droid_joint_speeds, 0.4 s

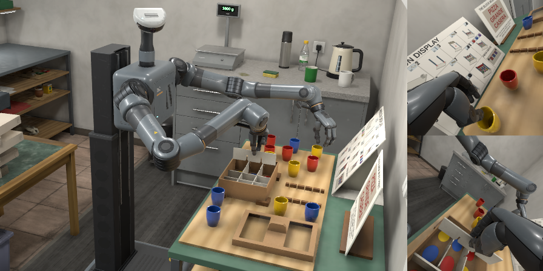R joints 47 45 -35 109 90 -76 -30, 528 -33 138, 0 8 -100, 1 100 8, 0, tips 17 40 123, 24 52 125, 6 53 124, -14 43 57. L joints 61 41 -36 54 75 -62 -18, 769 267 103, 0 -7 -100, -86 51 -3, 24, tips 17 -27 123, 25 -67 125, 6 -67 125, -13 -40 67. Torso joints 635. Base. Camera 825 -1721 878, -27 89 -37, 95 31 5

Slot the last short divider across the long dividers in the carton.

[-0.07, 0.01, -0.01, 0.06, -0.07, 0.08, -0.05, 1.00, 0.000, 0.000, 0.000, 0.000, 0.000, 0.000, 0.000, 0.000, 0.000, 0.000, 0.000, 0.000, 0.00, 0.00, 0.00, 0.01, 0.00, 0.00, 0.00, 0.75, 0.000, 0.000, 0.000, 0.000, 0.000, 0.000, 0.000, 0.000, 0.000, 0.000, 0.000, 0.000, 0.000, 0.000, 0.000, 0.000]
